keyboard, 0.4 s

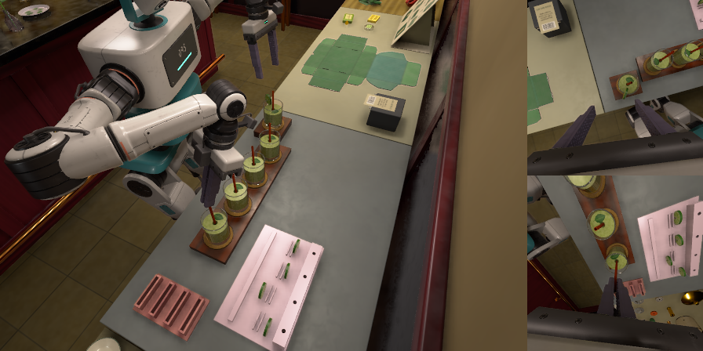R -149 565 400, -27 94 -21, 60 0 -80, 6. L -1 536 937, 14 98 -10, -55 0 -84, 92. Camera 760, -2 77 64, 100 3 0

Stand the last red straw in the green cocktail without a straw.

R> f19
